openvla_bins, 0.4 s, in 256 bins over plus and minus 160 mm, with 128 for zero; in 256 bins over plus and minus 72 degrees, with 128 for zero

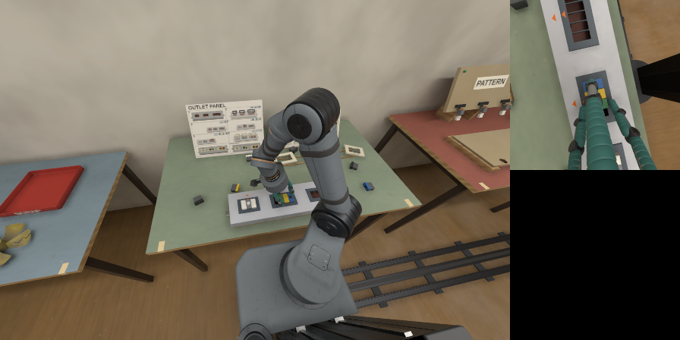R 134 122 781, 36 53 77, 61 49 -62, 60. Base. Camera 762, 0 -63 -78

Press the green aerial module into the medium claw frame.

127 123 123 128 129 129 52 128 128 128
